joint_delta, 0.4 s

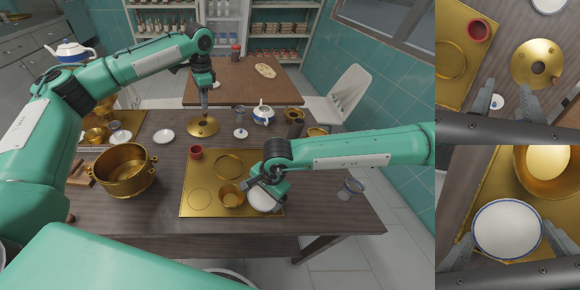R joints 97 24 -112 119 -95 71 -49, 440 -50 744, 2 -1 -100, 58 81 0, 98. L joints 91 37 -79 86 89 -102 -9, 661 222 921, 1 1 -100, 84 55 1, 37. Torso joints 484. Base. Head 15 46. Camera 133 22 1276, 67 18 -72, 26 -96 0

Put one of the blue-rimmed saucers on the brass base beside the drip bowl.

R500500501500502501499512 B500500500
